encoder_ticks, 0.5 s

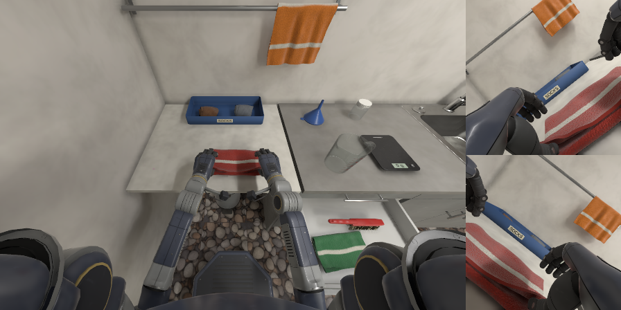R joints 18 -14 -24 110 8 -22 -14, 498 -113 329, 62 11 -78, 77 14 63, 51, tips 15 13 124, 21 80 125, 4 78 125, -13 77 122, -28 81 110. L joints 8 -12 -23 109 -17 -22 12, 498 83 328, 62 -11 -78, -76 13 -63, 51, tips 15 -12 125, 21 -79 125, 4 -78 125, -12 -78 122, -28 -80 110. Torso joints 651. Base. Head 0 52. Camera 107 0 883, 62 0 -79, 0 -100 0
2251,1885,1773,3301,2139,1803,1887,51,15,13,124,21,80,125,4,78,125,-13,77,122,-28,81,110,2136,1907,1784,3284,1853,1803,2190,51,15,-12,125,21,-79,125,4,-78,125,-12,-78,122,-28,-80,110,651,0,0,2048,2048,2639

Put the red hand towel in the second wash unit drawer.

2268,1888,1753,3330,2105,1746,1916,53,15,13,124,21,80,125,4,81,125,-13,81,121,-28,83,109,2128,1914,1783,3312,1865,1741,2178,52,15,-13,124,21,-80,125,4,-81,125,-12,-81,121,-27,-83,109,650,0,0,2048,2049,2638
